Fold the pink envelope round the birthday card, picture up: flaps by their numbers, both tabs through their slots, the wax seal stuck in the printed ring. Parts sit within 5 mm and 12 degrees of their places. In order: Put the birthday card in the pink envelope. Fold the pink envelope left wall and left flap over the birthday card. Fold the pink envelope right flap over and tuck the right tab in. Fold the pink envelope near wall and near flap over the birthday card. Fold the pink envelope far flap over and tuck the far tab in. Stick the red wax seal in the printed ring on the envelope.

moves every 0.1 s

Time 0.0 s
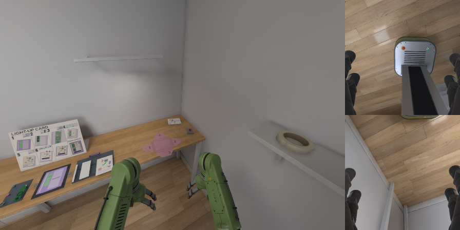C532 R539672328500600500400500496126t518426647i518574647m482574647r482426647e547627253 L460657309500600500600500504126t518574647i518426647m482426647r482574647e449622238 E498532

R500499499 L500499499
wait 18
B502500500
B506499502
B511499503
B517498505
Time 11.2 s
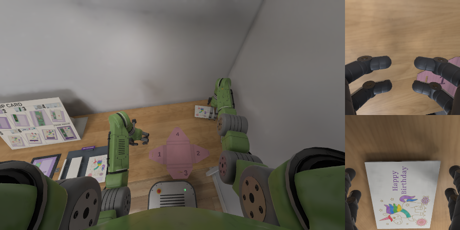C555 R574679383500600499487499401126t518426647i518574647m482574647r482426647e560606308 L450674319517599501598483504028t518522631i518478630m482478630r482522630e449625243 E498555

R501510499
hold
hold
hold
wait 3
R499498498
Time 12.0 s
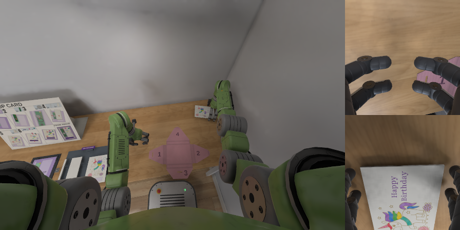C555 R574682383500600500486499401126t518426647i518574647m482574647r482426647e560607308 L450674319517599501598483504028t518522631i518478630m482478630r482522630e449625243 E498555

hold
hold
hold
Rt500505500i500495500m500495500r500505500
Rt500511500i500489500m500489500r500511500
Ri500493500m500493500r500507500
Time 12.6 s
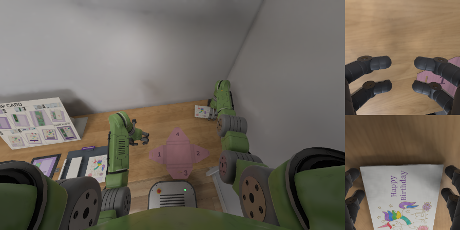C555 R574682383500600499486499401115t518434647i518566647m482566647r482434647e560607308 L450674319517599501598483504028t518522631i518478630m482478630r482522630e449625243 E498555

Rt500503501i500495502m500495502r500505502
Rt500506502i500489503m500489503r500511503
Rt500510502i500482503m500482503r500518503
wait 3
Rt500510502
hold
hold
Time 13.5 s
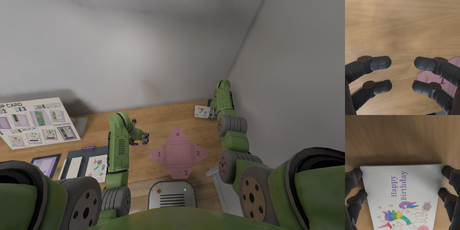C555 R574682383500600500486500401110t518437648i518563648m482563648r482437648e560607308 L450674319517599501598483504028t518522631i518478630m482478630r482522630e449625243 E498555

R498493496
R495482491
R489477483501499500500
R483480475500498500500
R477487466499498500500
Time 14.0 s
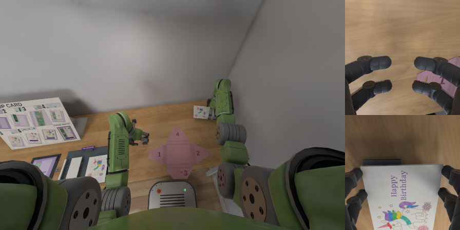C555 R569673375500600500488500401110t518437648i518563648m482563648r482437648e557609300 L450674319517599501598483504028t518522631i518478630m482478630r482522630e449625243 E498555

R472494459500497500500
R469499454499497500500
R468500452499497500500
R468500453499497500500
R468500453499497501500
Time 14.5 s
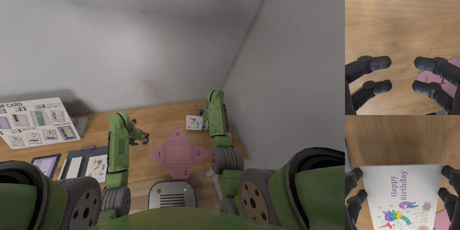C555 R553673352501600501493501400110t518437648i518563648m482563648r482437648e549616276 L450674319517599501598483504028t518522631i518478630m482478630r482522630e449625243 E498555

R469500453499497501500
R469500453499497500500
R468500453499497500500
R468501452499497501500
R470502454499497501500
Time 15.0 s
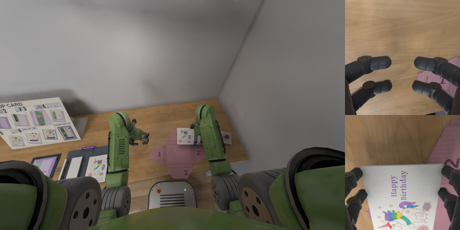C555 R536673327500600501499501400110t518437648i518563648m482563648r482437648e547618253 L450674320517599501598483504028t518522631i518478630m482478630r482522630e449625244 E498555

R471503457499497500500
R474506461499497500500
R477510465499498501500
R480513469499498501500
R483516473
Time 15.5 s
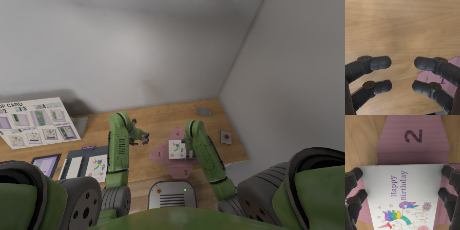C555 R523677309501600501503501400110t518437648i518563648m482563648r482437648e551620238 L450674320517599501598483504028t518522631i518478630m482478630r482522630e449625244 E498555

R488513481499499501500
R495506491
hold
R500500499
hold
R500502499
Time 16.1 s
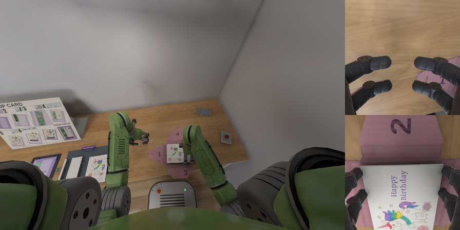C555 R521680305500600500504500400110t518437648i518563648m482563648r482437648e553621235 L450674320517599501598483504028t518522631i518478630m482478630r482522630e449625244 E498555

R501505500
R501507500e500507500 Le500499500
R501507500e500509500 Le500498500
R500505499e500506500
Re500501500
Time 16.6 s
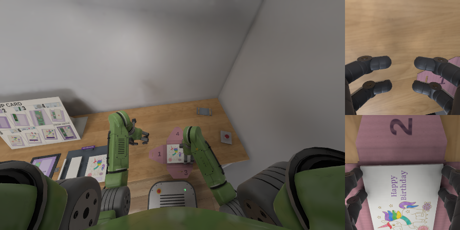C555 R521682305500600500504500400110t518437648i518563648m482563648r482437648e553623235 L450673320517599501598483504028t518522631i518478630m482478630r482522630e449624244 E498555

hold
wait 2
R500501500
R500502500
hold
R500503500
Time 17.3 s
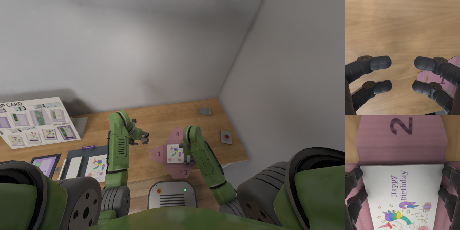C555 R521683306500600500504500400110t518437648i518563648m482563648r482437648e553623235 L450673320517599501598483504028t518522631i518478630m482478630r482522630e449624244 E498555

R496503506
R491503512
R489503516
R489503516
R489503516
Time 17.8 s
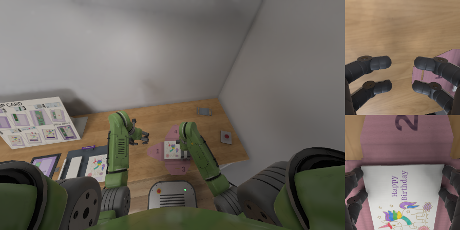C555 R516683312500600500504500400110t518437648i518564648m482564648r482437648e550624242 L450673320517599501598483504028t518522631i518478630m482478630r482522630e449624244 E498555

R489503516
R489503516
R489503516
R489503516
R490502514
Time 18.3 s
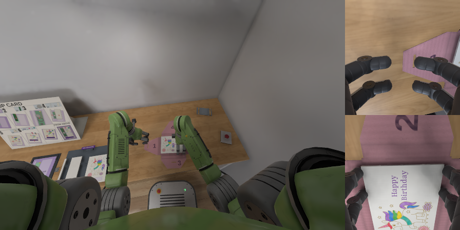C555 R511683321500600500504500400110t518437648i518564648m482563648r482437648e545625251 L450673320517599501598483504028t518522631i518478630m482478630r482522630e449624244 E498555

R494501509
R498500503
hold
hold
R503499495
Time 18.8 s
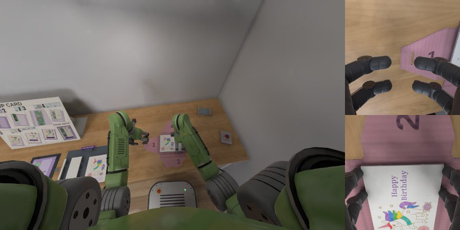C555 R510682322500600500504500400110t518437648i518563648m482563648r482437648e544625253 L450673320517599501598483504028t518522631i518478630m482478630r482522630e449624244 E498555

R505498492
R504499494
R502501497
hold
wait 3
Rt500504501i500492502m500492502r500508502
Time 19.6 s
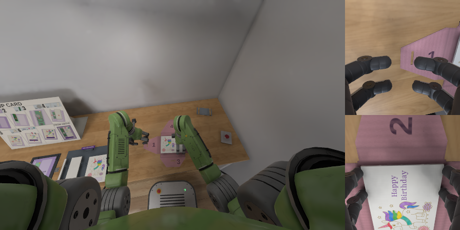C555 R511683320500600500504500400110t518437648i518563648m482563648r482437648e545625251 L450673320517599501598483504028t518522631i518478630m482478630r482522630e449624244 E498555

Rt500501500i500500501m500500501r500500501
Rt500499500i500501500m500501500r500499500
Rt500498500i500501500m500501500r500499500
Rt500498500i500502500m500502500r500498500
Rt500497500i500503500m500503500r500497500
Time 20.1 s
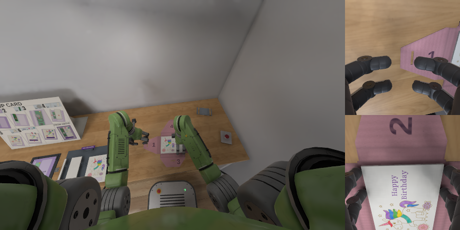C555 R511683320500600500504500400115t518435648i518566648m482566648r482435648e545625251 L450673320517599501598483504028t518522631i518478630m482478630r482522630e449624244 E498555

Rt500494500i500506500m500506500r500493500
Rt500494499i500505499m500505499r500491498
Ri500504499m500504499r500492498
Rr500496498
Ri500500499m500500499r500501499
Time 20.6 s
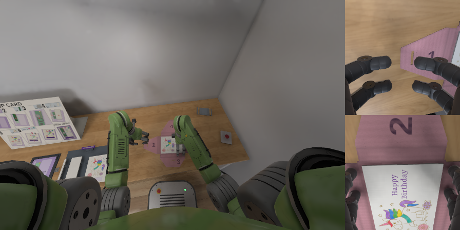C555 R511683320500600500504500400126t518428647i518573647m482573647r482425646e545625251 L450673320517599501598483504028t518522631i518478630m482478630r482522630e449624244 E498555

Rr500503500
hold
hold
R501500499500500501500 L503507498
R501501499500500504500 L506521497
R501501499500500508500 L507528496500501500500
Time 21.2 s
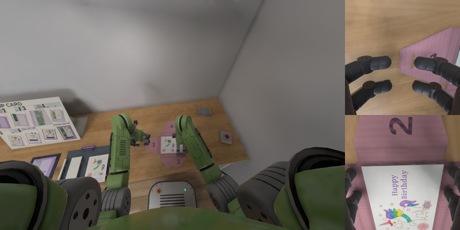C555 R511683320496600500504500400126t518428647i518572646m482572646r482428646e546626251 L451679319517599501598483504028t518522631i518478630m482478630r482522630e449626243 E498555

R502500499500500512500 L505525496
R503500499499500513500 L503518498
R503500499499500514500 L501514499
R502501499500500511500i500500501 L500509499
R501502499500500506500t500501500 L500504499
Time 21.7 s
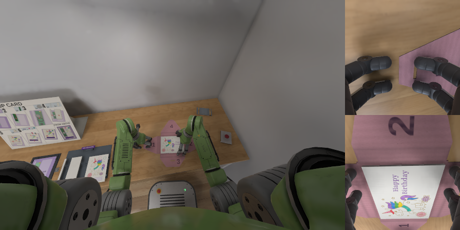C555 R511682321475597500504501400126t518428647i518573646m482572646r482428646e547627247 L452687319517599501598483503027t518522631i518479630m482479630r482522630e449629242 E498555

Ri500499501
Li500499501
Ri500498501
L502501499i500499502m500499502
L505501500
L508501500i500499502m500499502
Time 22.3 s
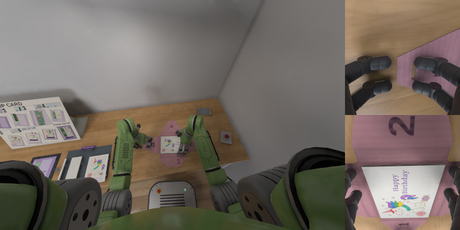C555 R511682321474597499504500400126t518428646i518573647m482572646r482428646e547627247 L453686319517599501599483503028t518522631i518478630m482478630r482522630e449629242 E498555

Ri500498500 L508501500m500499502
Ri500497500 L507501499
L506502499i500499501
Ri500497501 L505499499
L503493499
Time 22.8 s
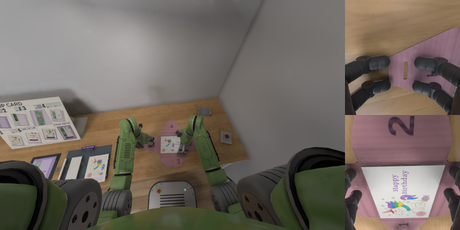C555 R512682321474597499504500400126t518427646i518573646m482572646r482428646e548627247 L456686319517599501599483503030t518522631i518476632m482476632r482522630e449629242 E498555

L504485499500500498500i500501500m500501500
L505478499i500502499m500502499
Rt500501501i500496502 L508475499500500498500
L512475499i500504498m500504498
L515477500499500498500m500505498
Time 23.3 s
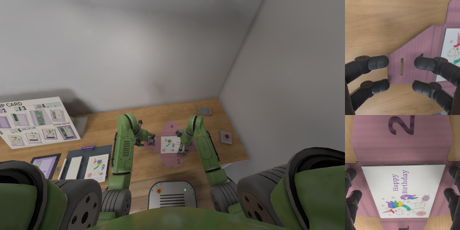C555 R512682321474597500504501400126t519428647i518573646m482572646r482428646e548627247 L460674319519598501598481503030t518522631i518475632m482475632r482522630e449626243 E498555

Ri500495502 L518479500499500498500i500505498
L520482500500500498500m500505498
L521484500500500498500i500504499m500504498
Rt499502500 L523487500
Ri500495502 L524490500499500498500i500502501
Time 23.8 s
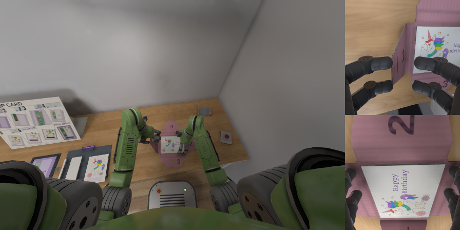C555 R511682321474597499504500400126t518428647i518573646m482572646r482428646e548627247 L470665320521598501598479504025t518521631i518480628m482480629r482522630e449624245 E498555

L517491500m500499501
Ri500494502 L505491499i500499502m500498501
L490496499i500498502
R500502498500500500500t501502501 L477507498i500498501
L470516498
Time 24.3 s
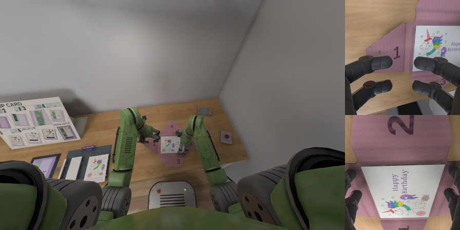C555 R511682321474597499504500400126t518428646i518572647m482572646r482428646e547627247 L466665319523597500597477504026t518521631i518479631m482479630r482522630e449623245 E498555

Ri500494502 L470522499
L478519499i500499500
L490510499
Ri500494502
hold
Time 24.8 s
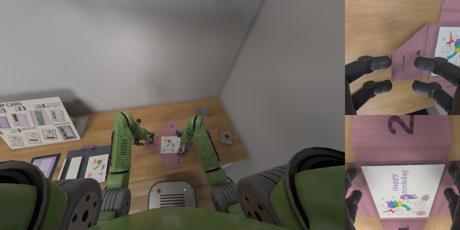C555 R511682321474597499504500400126t518428647i518572647m482572646r482428646e548627247 L459672319523597500597477504027t518522631i518478631m482479630r482522630e449625243 E498555

hold
hold
L497509499
L495518499
L500516499
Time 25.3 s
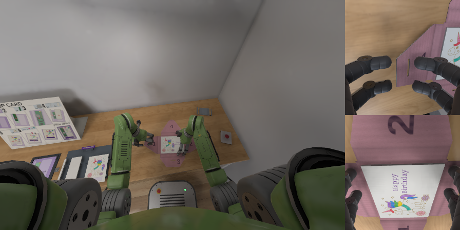C555 R511682321474597499504500400126t518428647i518572647m482572646r482428646e548627247 L457676319523597500597477504028t518522631i518478631m482479630r482522630e449626243 E498555

Ri500493502 L506508500
L511502500
L514497500
Rt501503501 L516489500
L517482500
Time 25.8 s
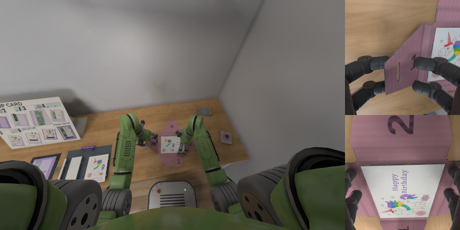C555 R511682321474597499504500400126t519428647i518572647m482572646r482428646e548627247 L464675319522597501597478504028t518522631i518478631m482478630r482522630e449627243 E498555

L519481500
R500503499i500494502 L521483501
L524485501
L527488501
L529491501500500499500
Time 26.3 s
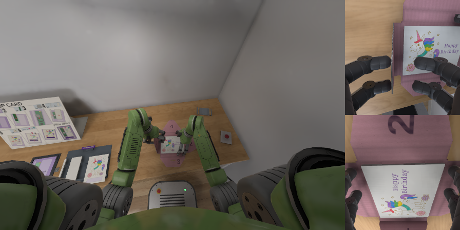C555 R511682321474597499504500400126t519428647i518572647m482572646r482428646e547627247 L477667320522598501597478504028t518522631i518478631m482478630r482522630e450625246 E498555

L530495500500500497500
Rt500503500 L528500500500500495500
L526505501500500493500
L523510501501500491500
Rt500502501 L521513500501500489500
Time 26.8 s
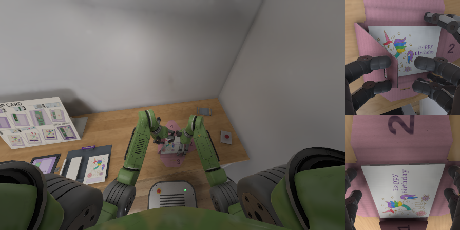C555 R511682321474597499504500400126t519429646i518572646m482572646r482428646e547627247 L491669320533594501594467504028t518522631i518478631m482478630r482522630e451628248 E498555

L517517500501500488500
L512519500501500490500
L506521500500500494500
L500520500500500498500
Rt500502501 L487516499500500503500
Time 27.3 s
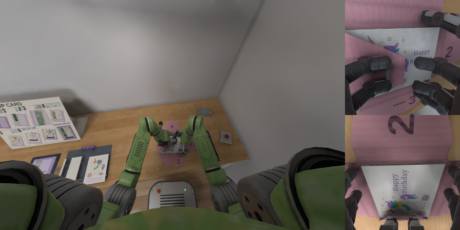C555 R511682321474597499504500400126t519429646i518572647m482572646r482428646e547627247 L495679320543590501590457503028t518522631i518478631m482478630r482522630e450634246 E498555

L476512498500500507500
L470510498500500508500
Rt500501501 L468509498500500508500
L473505499500500506500i500499500
L481503499500500504500
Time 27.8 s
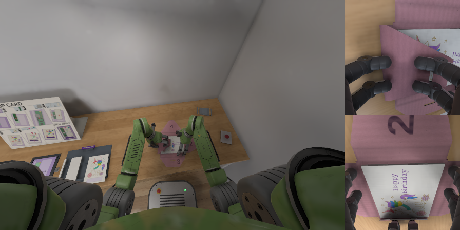C555 R511682321474597499503500400126t518428647i518572647m482572646r482428646e548627247 L480684320532595501595468503028t518522630i518478631m482478630r482522630e449633244 E498555

L489505499500500505500
L495508499500500506500t500501500
L502506500500500505500
L506502501
L505499500500500499500
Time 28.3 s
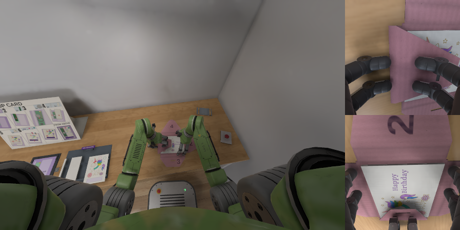C555 R511682321474597499503500400126t518428647i518572647m482572646r482428646e548627247 L479686320526597501597474503029t518522630i518478630m482477630r482522630e449633244 E498555

Rt500501500i500495502 L503497500500500496500
L503496500i500501500m500501500
L504494500
L505494500500500500500
Rt499500500 L506495500500500501500i500503499m500504499
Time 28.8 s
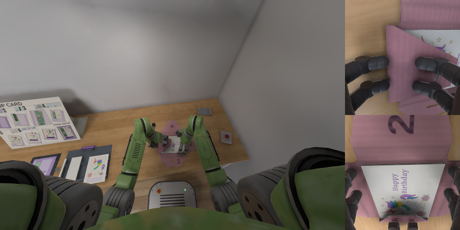C555 R512682321475597499504500400126t519428647i518572647m482572646r482428646e548627247 L480684320528596501596472503031t518522630i518475631m482475632r482522630e450633244 E498555

L507496499500500503500i500504499
L508497499500500504500i500505498m500505498
L508499499500500504500i500504499m500504499r500499500
Rt500501500 L507500499500500504500t500497499i500506498m500506498r500496499
L505501499499500503500t500496498i500506498m500506498r500493498
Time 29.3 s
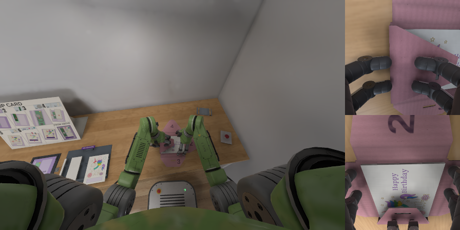C555 R511682321475597499504500400126t518428646i518572647m482572646r482428646e547627247 L483683320521598501598479503026t518521630i518480630m482479629r482520630e450632246 E498555

L504501499t500500501i500499500m500500501r500501500
Rt501501500 Lt500502501i500497502m500498502
Lm500497502
Li500497502m500497502r500502501
Li500497502
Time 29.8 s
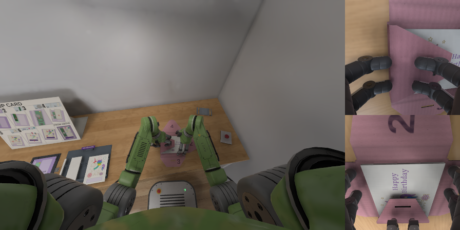C555 R511682321474597499504500400126t518428646i518572647m482572646r482428646e547627247 L483682320520598501598480503028t518522631i518479630m482478630r482521630e450632246 E498555

hold
Lm500498502
Rt501501501
L498502499499497500500
L494501499498490499500
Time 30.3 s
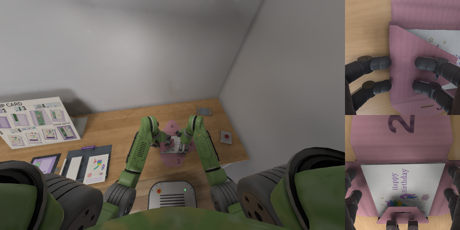C555 R511682321474597499504500400126t519428647i518572647m482572646r482428646e547627247 L483682320520598501598480507028t518522631i518478631m482477631r482522631e450632246 E498555

L492499499496479500500
Ri500495501 L494498499494465503500
L497497500492455504500i500501499
L498497500491452503500m500501499
Rt500502501 L497499500491451500500m500502499
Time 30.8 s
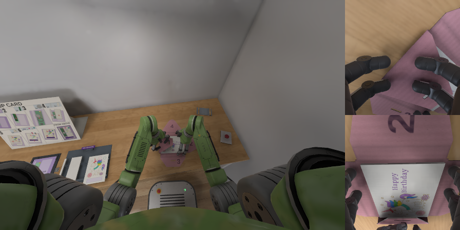C555 R511682321474597499504500400126t519428647i518572646m482572646r482428646e547627247 L480681320516599500569489572029t518522631i518477631m482477632r482522631e450633247 E498555

L497500499491450497500
L497501499491452495500m500501499
L496502500491456493500
L497504500492466490500
Rt500502500 L499507499495481487500
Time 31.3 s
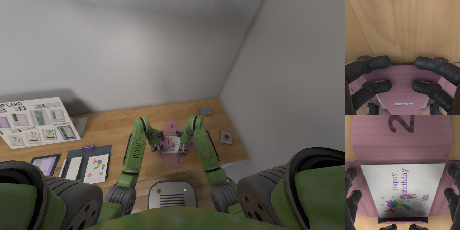C555 R511682321474597499504500400126t518428647i518572646m482572646r482428646e547627247 L479683320529596501499499600029t518522631i518477631m482478630r482522631e449637245 E498555

Ri500496502 L502507499498493488500
L506505500500498495500
L508502500501500503500
Ri500495502 L506501500500501509500r500501500
R500500498 L504501500500500513500
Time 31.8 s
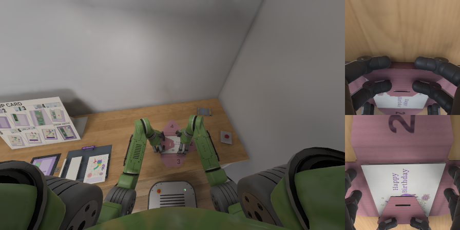C555 R511682321474597499504500400126t518428646i518572647m482572646r482428646e547627247 L481685320528596501496500600029t518522630i518478631m482478630r482522630e449638244 E498555

R500495498 L502502500499500518500
R500492499 L501503499499500517500
Rt500499500i500501500 L501504499500500510500i500501500
R500498500i500503499 Lm500500502r500501502
Ri500504498
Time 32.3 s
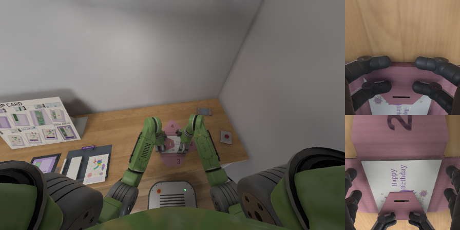C555 R511680321474597499504500400126t518428647i518570648m482572646r482428646e547627247 L481685320510599501496499600029t518522631i518478631m482478629r482522629e451637248 E498555

Lt500499500m500500503r500501503
hold
L500504499499500501500m500500503r500501503
R501501501 Lm500500503
Li500501499m500500503r500502503
L500505498m500500503
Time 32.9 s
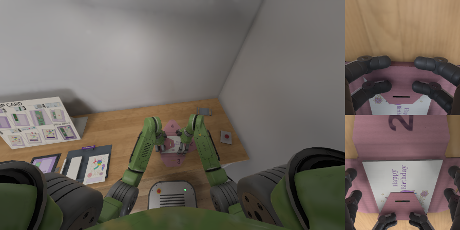C555 R512680321474597499504500400126t518428647i518572646m482572646r482428646e548627247 L481684320510599501496499600028t518522631i518478631m482478630r482521630e451636248 E498555

Lm500500504
Lr500502503
R500499500500501500500t500503500i500497500m500497500r500503500
R504494500498506499500t500508500i500491500m500492500r500508500 L500506499r500502503
R509489499497511498500t500512500i500487500m500488500r500512500 Lm500499503
R512490499496514498500t500510500i500488500m500488500r500512500 Lt500501500
